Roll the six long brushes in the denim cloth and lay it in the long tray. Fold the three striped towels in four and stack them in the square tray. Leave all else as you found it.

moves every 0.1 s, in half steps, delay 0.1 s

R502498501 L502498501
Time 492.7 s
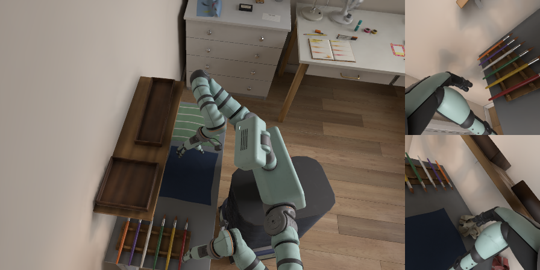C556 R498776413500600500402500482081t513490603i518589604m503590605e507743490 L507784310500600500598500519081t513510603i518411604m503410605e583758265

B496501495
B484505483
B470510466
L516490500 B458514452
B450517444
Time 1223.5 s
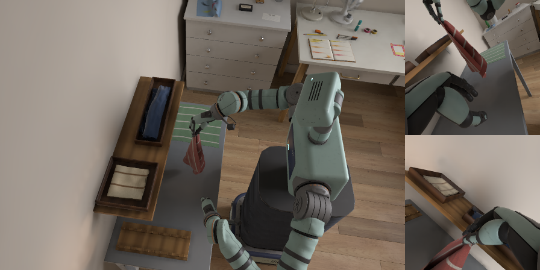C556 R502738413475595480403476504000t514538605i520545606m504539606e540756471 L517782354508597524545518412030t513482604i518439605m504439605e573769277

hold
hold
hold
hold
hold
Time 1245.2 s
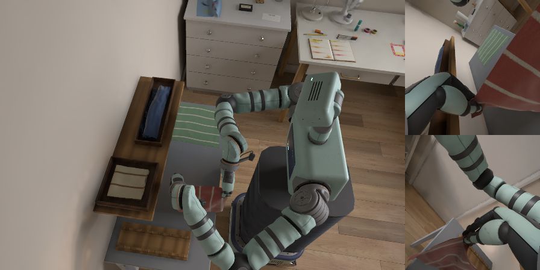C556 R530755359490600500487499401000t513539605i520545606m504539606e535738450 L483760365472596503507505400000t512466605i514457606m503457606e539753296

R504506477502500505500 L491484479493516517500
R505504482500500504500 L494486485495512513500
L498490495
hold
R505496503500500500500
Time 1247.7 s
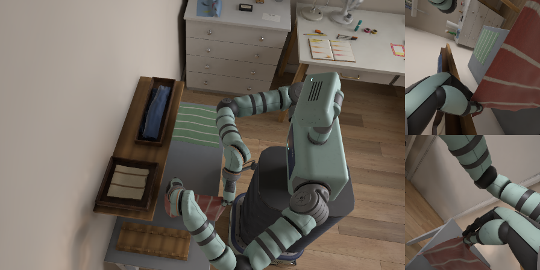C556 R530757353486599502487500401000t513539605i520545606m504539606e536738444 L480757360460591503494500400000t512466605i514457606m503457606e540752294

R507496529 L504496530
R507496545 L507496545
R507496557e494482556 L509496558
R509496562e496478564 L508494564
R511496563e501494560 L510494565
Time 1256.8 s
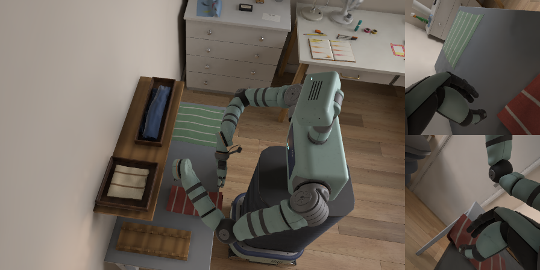C556 R532807394497597478487477403025t513521604i518558605m503558605e561777494 L482807401471594482493479402024t513479604i518443605m504442605e534773330

hold
hold
R501498498
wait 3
B498503500
B493512500
B487524500
B480535499
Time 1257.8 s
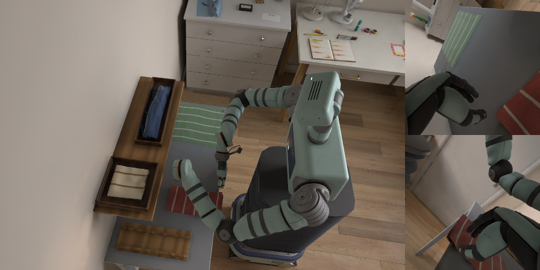C556 R533807393497597477487477404025t513521604i518558605m503558605e562777491 L482807400471594482493479402024t513479604i518443605m504442605e535773328

B475543499
B472549500
B470552500
B471551500
B474546500
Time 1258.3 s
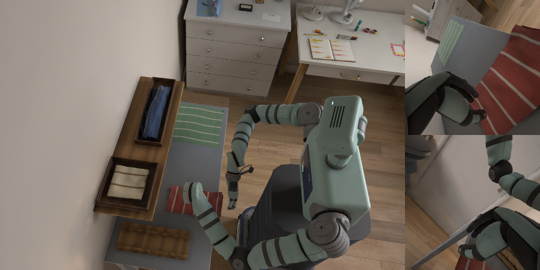C556 R544807366497597478487477403025t513521604i518558605m503558605e573777466 L494806373471594482493480402024t513479604i518443605m504442605e546773303

B478538500
B484528500
B491515500
hold
hold
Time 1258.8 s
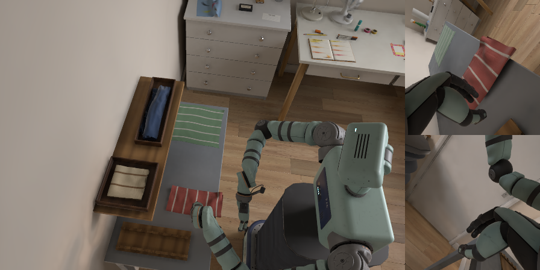C556 R552807346497598478487478403025t513521604i518558605m503558605e582777447 L502806353471594483493480402024t513479604i518443605m504442605e554773284

hold
hold
hold
hold
hold
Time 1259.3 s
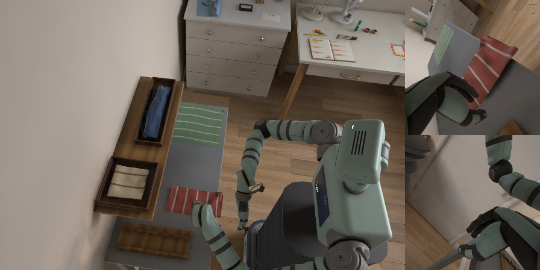C556 R552807348497597477487477403025t513521604i518558605m503558605e581777447 L502807355471594482493479402024t513479604i518443605m504442605e554773284

hold
R502498508497504501500t500498500i500502500m500502500 L504496500503496499500t500503500i500497500m500498500
R503496515496510500500t500492500i500507500m500508500 L511494497508492498500t500508500i500492500m500492500
R504494523495518502500t500489500i500510500m500511500 L516492495512486495500t500511500i500489500m500490500
R505496532493522501500 L522490494515480494500
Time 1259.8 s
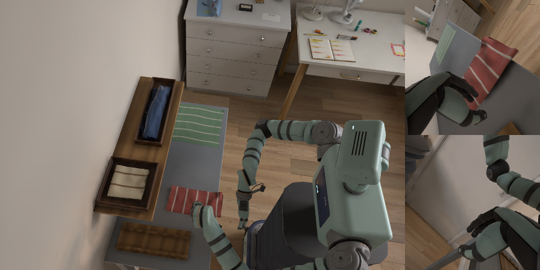C556 R552807349496597476483476404029t513519604i518560605m503560605e583777449 L503806355472595484496482402029t513481604i518440605m504440605e555774282

R504496539490526501500 L524490493519476495500
R505496541488528500500m500501500 L524490493519476495500m500498500
R505496541488530500500 L524490493520476493500
R505496541490530501500 L524492493520476493500
R503498540490530501500 L526492494522476494500
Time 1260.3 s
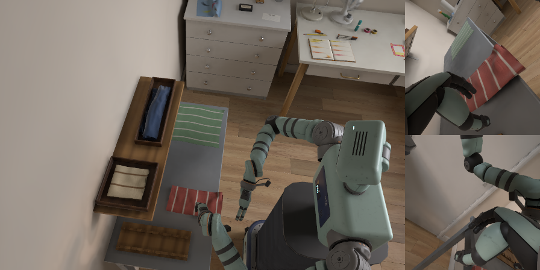C556 R553806359489594469461467414046t513510604i518568605m503569605e598782458 L509804353480598495517498401046t513490604i518431605m503432605e561779275

R499500538489530503500 L526494494522476494500
R497500535489528503500 L528496495521476496500
R497502530489526503500 L529498498519476499500
R494504527490526506500 L528500499521476503500
R495504522491526509500 L530502500522476505500
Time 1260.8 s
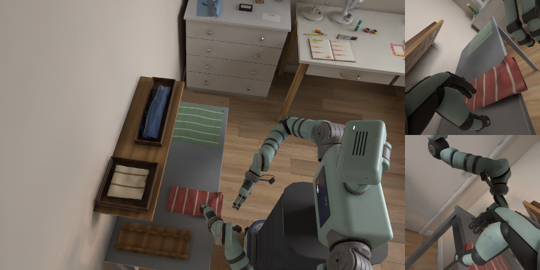C556 R552806370478591464440458431046t513510604i518568605m503569605e616788461 L516804353484598510539516409046t513490604i518431605m503431605e570788270

R494506519491526511500 L531504501522476505500
R494506519491524511500 L531506501522476505500
R492508518491524509500 L533506502521476507500e577548518
R490510517491526509500 L532506504521476507500e583544523
R490510517490526510500 L531508506521476507500e584538526
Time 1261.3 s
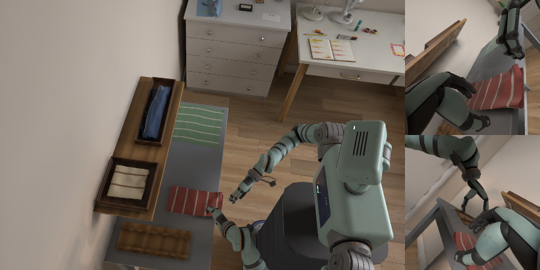C556 R548809376461584463430446453046t513510604i518568605m503568605e636798452 L525805354473592527558538428046t513490604i518431605m503431605e593802272

R491508516490526510500 L529508505521478507500e585534529
R490508513491526509500 L527510506521478507500e585530533
R489510512492524510500 L524512506521476507500e585522536
R484514512491524511500 L522518510522476510500e583514532
R483518511491524511500 L522526514520478513500e580508533
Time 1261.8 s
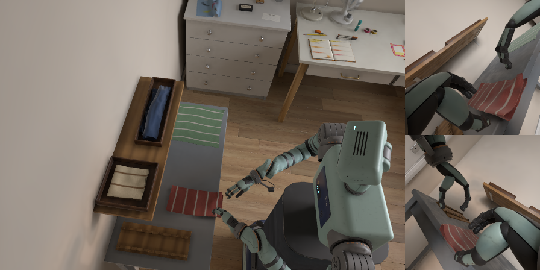C556 R545811380447577466426438474046t513510604i518568605m503568605e647804439 L531808356462585537568553449046t513490604i518431605m503431605e612809279

R477522508494524510500 L519532520519478515500e580506549
R476526503496524511500 L512536523518478517500
R479524500495522509500 L506536522515482515500
R482520499496516507500 L504532518511486513500
R487522499498510503500 L500528512507492508500
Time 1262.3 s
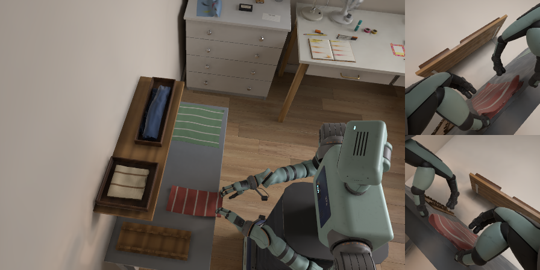C556 R538818382432569475430429495046t513510604i518568605m503568605e654808415 L534818362442570542567570475046t513490604i518431605m503431605e635809297

R491520500499504502500 L496522507e503498515
R495510502 L496512503e496500500
R498502499 Le497500498
R501498498
L503496499
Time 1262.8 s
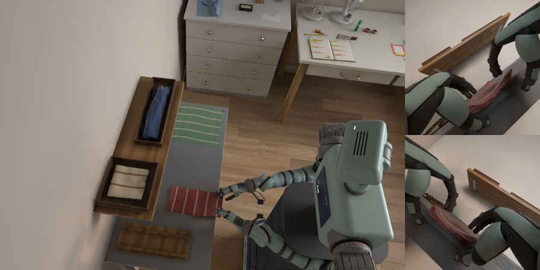C556 R536822382430568476431428498046t513510604i518568605m503568605e653808413 L533822363440568542566572478046t513490604i518431605m503431605e636808299

hold
hold
L501498498
L499498497
hold
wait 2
